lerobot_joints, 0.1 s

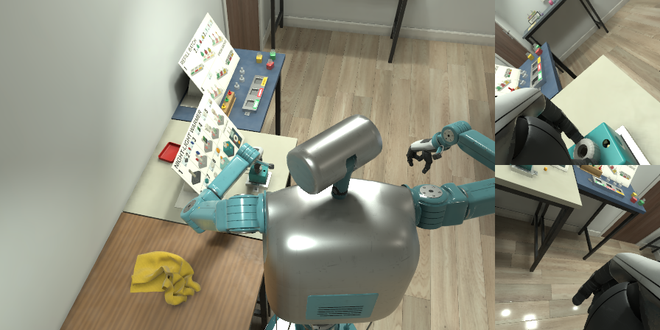R joints 76 84 -83 111 92 -56 -8, 390 -376 191, -21 -6 -98, 81 56 -21, 25, tips 15 19 124, 15 75 126, 6 43 74. L joints 32 36 -41 102 26 -68 33, 506 205 86, 0 0 -100, -99 17 0, 11, tips 16 -29 124, 15 -66 125, 7 -44 66. Torso joints 415. Base. Camera -577 188 1419, 64 3 -77, -1 -100 -6
{"right_j1.pos": 75.6, "right_j2.pos": 83.9, "right_j3.pos": -83.3, "right_j4.pos": 111.2, "right_j5.pos": 91.8, "right_j6.pos": -56.1, "right_j7.pos": -8.1, "right_grip.pos": 26, "right_thumb_x.pos": 14.6, "right_thumb_y.pos": 19.3, "right_thumb_z.pos": 124.1, "right_index_x.pos": 15.1, "right_index_y.pos": 74.7, "right_index_z.pos": 125.5, "right_middle_x.pos": 5.9, "right_middle_y.pos": 43.1, "right_middle_z.pos": 74.2, "left_j1.pos": 31.9, "left_j2.pos": 36.1, "left_j3.pos": -40.8, "left_j4.pos": 102.3, "left_j5.pos": 26.4, "left_j6.pos": -68.3, "left_j7.pos": 33.0, "left_grip.pos": 11, "left_thumb_x.pos": 16.4, "left_thumb_y.pos": -29.0, "left_thumb_z.pos": 124.0, "left_index_x.pos": 14.8, "left_index_y.pos": -65.8, "left_index_z.pos": 124.9, "left_middle_x.pos": 6.7, "left_middle_y.pos": -44.0, "left_middle_z.pos": 66.5, "t1.pos": 415.0, "forward.pos": 0.0, "left.pos": 0.0, "turn_left.pos": 0.0}

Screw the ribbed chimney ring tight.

{"right_j1.pos": 75.6, "right_j2.pos": 83.9, "right_j3.pos": -83.3, "right_j4.pos": 111.1, "right_j5.pos": 91.8, "right_j6.pos": -56.1, "right_j7.pos": -8.1, "right_grip.pos": 25, "right_thumb_x.pos": 14.6, "right_thumb_y.pos": 19.4, "right_thumb_z.pos": 124.1, "right_index_x.pos": 15.0, "right_index_y.pos": 74.3, "right_index_z.pos": 125.5, "right_middle_x.pos": 5.7, "right_middle_y.pos": 43.4, "right_middle_z.pos": 73.8, "left_j1.pos": 32.5, "left_j2.pos": 37.1, "left_j3.pos": -41.2, "left_j4.pos": 101.6, "left_j5.pos": 29.5, "left_j6.pos": -66.2, "left_j7.pos": 29.1, "left_grip.pos": 0, "left_thumb_x.pos": 19.9, "left_thumb_y.pos": -59.0, "left_thumb_z.pos": 112.0, "left_index_x.pos": 19.8, "left_index_y.pos": -37.6, "left_index_z.pos": 112.9, "left_middle_x.pos": 6.7, "left_middle_y.pos": -43.9, "left_middle_z.pos": 63.5, "t1.pos": 415.0, "forward.pos": 0.1, "left.pos": 0.0, "turn_left.pos": 0.0}
